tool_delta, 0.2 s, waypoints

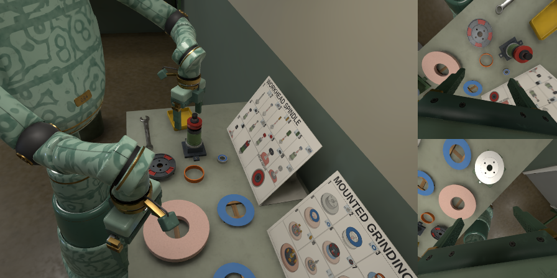R -109 533 295, 0 100 0, -39 0 -92, 110. L -34 546 713, 0 100 0, 57 0 82, 96. Base. Camera 811, 4 67 75, 100 -6 0

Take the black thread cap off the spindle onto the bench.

R500499500500500500500 L513525505499500547474 B500500500
